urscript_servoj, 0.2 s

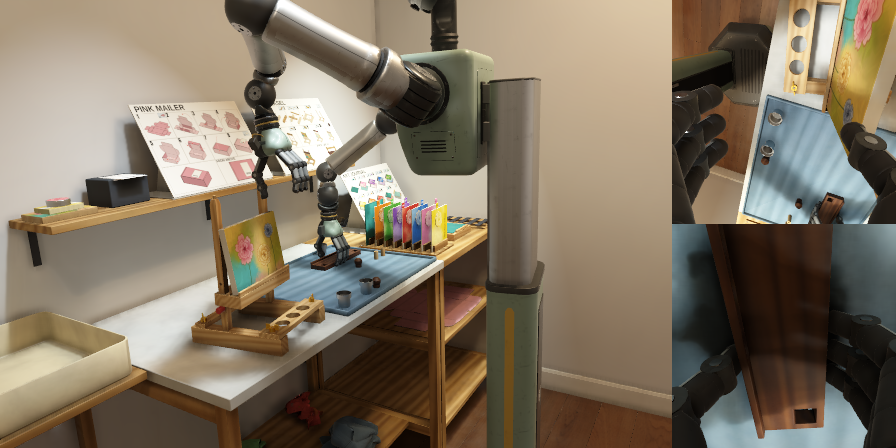R joints 79 40 -119 71 -52 3 -46, 559 -345 24, 0 1 -100, -99 17 0, 56, tips 0 -37 145, 23 37 146, 0 37 147, -23 37 147. L joints 129 37 -121 120 -74 34 -13, 417 195 368, -19 3 -98, 98 0 -19, 88, tips 0 53 145, 23 -52 147, 0 -52 146, -23 -52 146. Torso joints 858. Base. Camera -269 1330 560, 42 -88 -21, -91 -42 -6
servoj([1.3773, 0.6979, -2.0786, 1.2455, -0.9159, 0.0475, -0.7977]) # right
rq_move(141) # right
set_thumb([0.000, -0.037, 0.145]) # right
set_index([0.023, 0.037, 0.146]) # right
set_middle([0.000, 0.037, 0.147]) # right
set_ring([-0.023, 0.037, 0.147]) # right
servoj([2.2576, 0.6380, -2.1199, 2.0933, -1.2848, 0.5863, -0.2346]) # left
rq_move(78) # left
set_thumb([0.000, 0.053, 0.145]) # left
set_index([0.023, -0.052, 0.147]) # left
set_middle([0.000, -0.052, 0.146]) # left
set_ring([-0.023, -0.052, 0.146]) # left
set_torso([0.858])
set_base([0.000, 0.000, 0.0000])

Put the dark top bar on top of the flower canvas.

servoj([1.3893, 0.7091, -2.0753, 1.2648, -0.9219, 0.0400, -0.7936]) # right
rq_move(171) # right
set_thumb([0.000, -0.014, 0.139]) # right
set_index([0.023, 0.022, 0.144]) # right
set_middle([0.000, 0.022, 0.145]) # right
set_ring([-0.023, 0.022, 0.144]) # right
rq_move(77) # left
set_thumb([0.000, 0.054, 0.145]) # left
set_index([0.023, -0.052, 0.146]) # left
set_base([0.000, 0.000, -0.0005])
